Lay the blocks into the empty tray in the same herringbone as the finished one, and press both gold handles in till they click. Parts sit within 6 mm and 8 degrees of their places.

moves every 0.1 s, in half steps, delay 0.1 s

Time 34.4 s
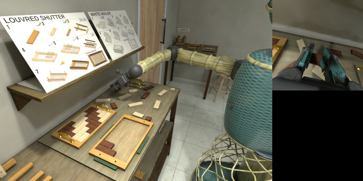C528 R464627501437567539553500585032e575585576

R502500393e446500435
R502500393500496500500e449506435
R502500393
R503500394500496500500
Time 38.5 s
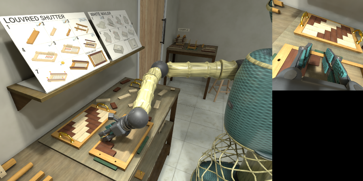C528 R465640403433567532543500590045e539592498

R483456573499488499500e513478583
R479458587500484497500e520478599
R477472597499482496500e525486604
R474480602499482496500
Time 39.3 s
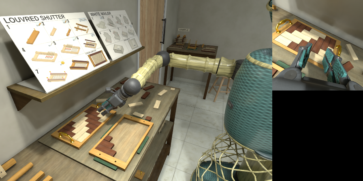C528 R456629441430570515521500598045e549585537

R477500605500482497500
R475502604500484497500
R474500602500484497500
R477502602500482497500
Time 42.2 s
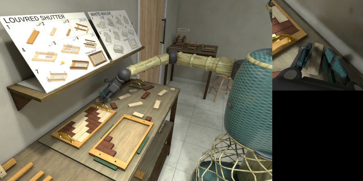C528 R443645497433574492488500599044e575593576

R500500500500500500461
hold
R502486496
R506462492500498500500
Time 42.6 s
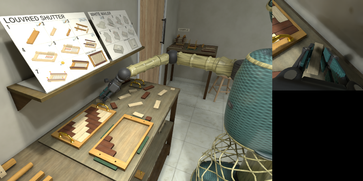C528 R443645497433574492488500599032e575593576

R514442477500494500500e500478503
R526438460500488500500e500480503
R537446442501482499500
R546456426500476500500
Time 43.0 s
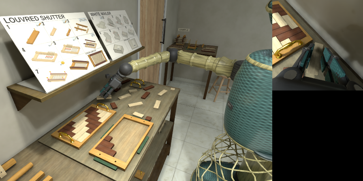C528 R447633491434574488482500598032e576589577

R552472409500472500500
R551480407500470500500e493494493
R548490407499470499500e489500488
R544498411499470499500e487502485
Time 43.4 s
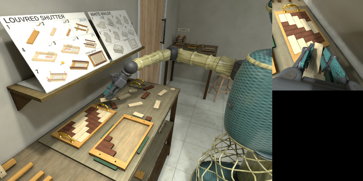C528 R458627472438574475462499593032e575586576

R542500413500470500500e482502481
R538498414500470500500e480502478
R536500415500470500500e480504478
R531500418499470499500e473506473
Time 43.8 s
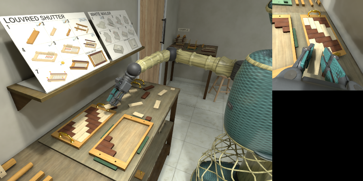C528 R467627453445574462443499582032e571586572

R526502419499470499500e476510471
R523500422500470500500
R520506424500470500500
R516510429500470500500
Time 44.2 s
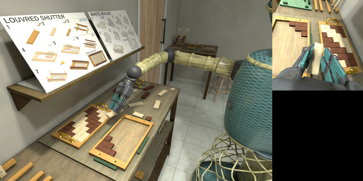C528 R472627436455574451426500567032e566587566

R513524431500470500500
R510532437500474500500
R505536449500478500500e480534469
R503536462500484500500
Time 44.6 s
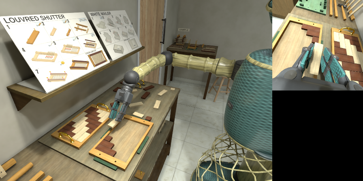C528 R475633422466575443414500551032e560590557

R501530477500490500500
R501518486499494501500
R502510493
hold
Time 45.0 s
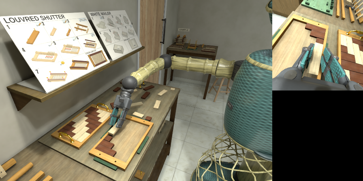C528 R475638417470574440410499544032e558596553

hold
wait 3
R499504501
R497506503
R499508501
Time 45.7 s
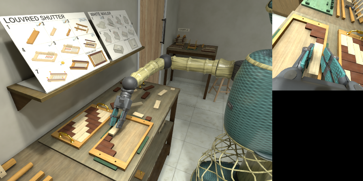C528 R475639418470574440410499544032e558596553

R500510500
R497510497
R493506495
R494502497
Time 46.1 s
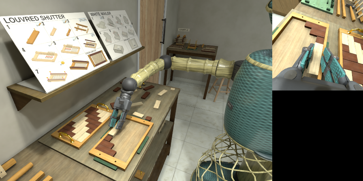C528 R474641418470574440410499544032e558597553

hold
hold
hold
R500500500500500500513
hold
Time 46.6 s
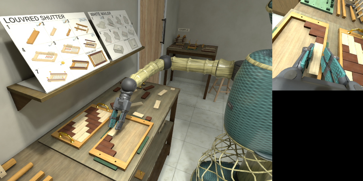C528 R474641417470574440410500544032e557597553

hold
hold
R501498501
R501488516500502500500
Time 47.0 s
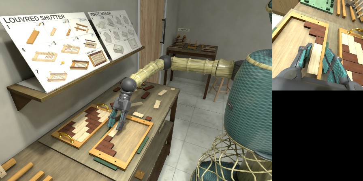C528 R474641417470574440410500545045e557597553

R503478536501506499500
R504472558501508499500
R505474577501510499500e536484554
R506478592503512500500e544488560
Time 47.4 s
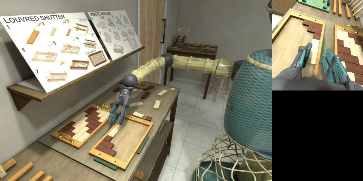C528 R474637427468575442413500549045e560594558

R505482598504514499500e547488563
R507488599503514497500
R507496602503512497500
R505494601503512497500
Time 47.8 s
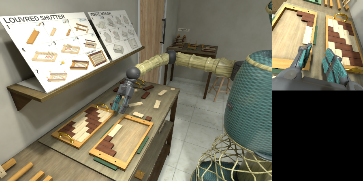C528 R476634448463576447418500557045e571592571

R507498602503514497500
R505500601503514497500
R507500602503514497500
R507500599503514497500e553504546
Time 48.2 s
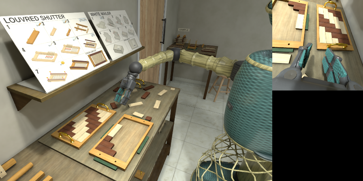C528 R477634470459578452424500565045e583589583

R507500599503512497500e553506541
R505506601503512497500e556506541
R505512601503514497500
R506520592503512497500
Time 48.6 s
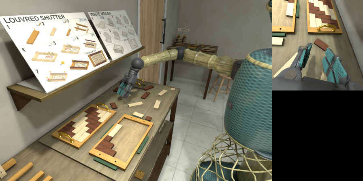C528 R478634493456579458431500572045e595590593

R506522581503510497500
R504524564503510497500
R504524545501508499500
R502516526
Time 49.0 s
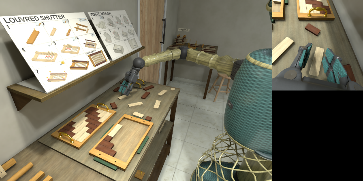C528 R479639509454581463437500577045e604591599

R501510513
hold
R500500500
hold
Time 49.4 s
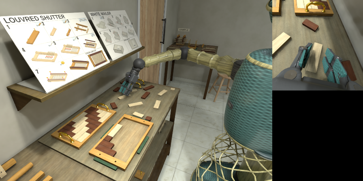C528 R479641512454581463437500578045e606591600

hold
R500500497
hold
R499500496
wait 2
R501498499
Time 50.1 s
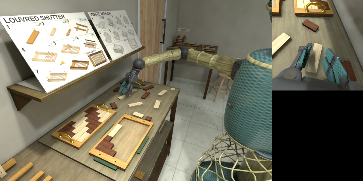C528 R479641511454581463437500578045e606591600

hold
R501500499
R501510499
R501518499
R500516497
R500508497
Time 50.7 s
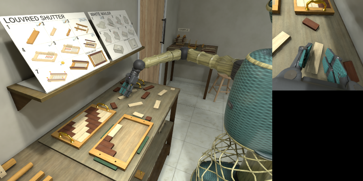C528 R479644511454581463437500578045e606592600

R503502500501502499500e500506500
R501500501
R500500500500500500500
hold
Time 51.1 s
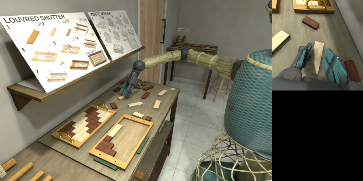C528 R480645511454581464438500578045e606593600

R501500499500500500460
R500498497500500500460
R500498497500500500460
R499500499500500500490
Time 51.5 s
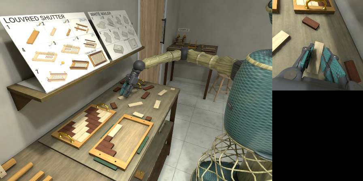C528 R480645511454581463438500578032e606593600

R500496500500500500490
R500480494500500500490
R501464483500498500500
R500456465500496500500
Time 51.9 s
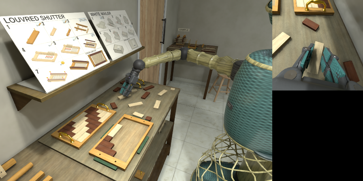C528 R479642511454581463438500578032e606592600

R500456446500494500500
R499464422500490500500e459488475
R499472404500488500500e446496468
R498482391500488500500
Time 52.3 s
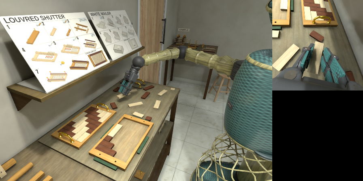C528 R479634497456581461433500574032e600589596

R498490388500486500500
R499496390500486500500
R499498390500488500500e439502450
R499498390500488500500
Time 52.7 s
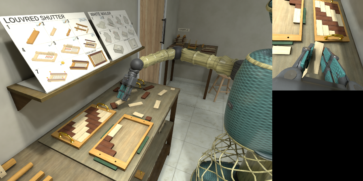C528 R479632474460581457426500568032e587587587

R498500388499486501500
R498500388499486501500
R499498390500486500500e439500434
R501498391500488500500
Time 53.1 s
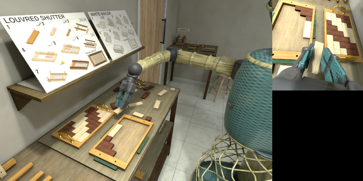C528 R479632450465581453420500560032e573587574

R499500390500488500500
R498502391499488501500
R499510392499486501500e450514427
R499516401500488500500e455518430
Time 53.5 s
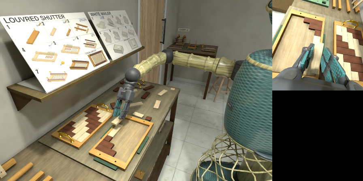C528 R479633426470581450415500552032e561587559

R500520411500490500500e462514435
R499524431499492501500e473516449
R501518450499494501500e479514465
R501512472
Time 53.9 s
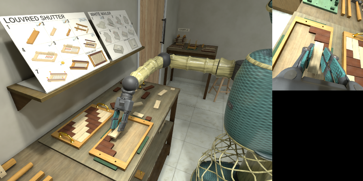C528 R478637408473581448411500546032e553590545

R501508483500498500500
hold
hold
R500500500
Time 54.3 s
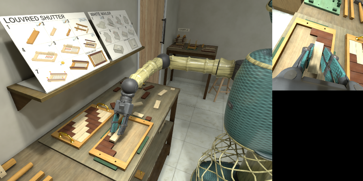C528 R478639405474581447410500544032e551591541

hold
R499500501
hold
hold
